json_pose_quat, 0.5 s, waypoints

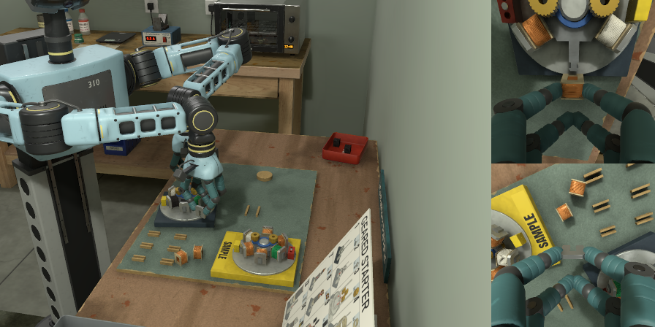R 524 40 120, 0 0 -100, -98 -18 0, 18, tips 19 -17 130, 19 17 130, -19 5 130, -19 -4 131. L 326 175 72, -4 5 -100, -76 -65 -1, 16, tips 19 15 129, 19 -17 130, -19 -5 129, -19 5 130. Base. Camera 1252 -618 733, -60 66 -46, 74 67 -1
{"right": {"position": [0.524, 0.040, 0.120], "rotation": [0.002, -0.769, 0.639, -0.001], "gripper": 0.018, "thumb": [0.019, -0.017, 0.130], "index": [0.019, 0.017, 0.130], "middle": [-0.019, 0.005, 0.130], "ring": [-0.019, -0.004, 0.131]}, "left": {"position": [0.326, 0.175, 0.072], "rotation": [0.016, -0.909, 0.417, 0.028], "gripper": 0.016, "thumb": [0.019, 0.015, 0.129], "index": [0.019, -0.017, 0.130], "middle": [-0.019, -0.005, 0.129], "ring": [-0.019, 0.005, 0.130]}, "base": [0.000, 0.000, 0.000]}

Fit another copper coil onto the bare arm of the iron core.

{"right": {"position": [0.524, 0.041, 0.120], "gripper": 0.003, "thumb": [0.019, 0.011, 0.116], "index": [0.020, -0.026, 0.098], "middle": [-0.019, -0.033, 0.095], "ring": [-0.019, 0.036, 0.094]}, "left": {"position": [0.327, 0.172, 0.067], "rotation": [0.015, -0.908, 0.418, 0.020], "gripper": 0.001, "thumb": [0.018, -0.013, 0.113], "index": [0.019, 0.026, 0.097], "middle": [-0.019, 0.034, 0.095], "ring": [-0.019, -0.033, 0.096]}}
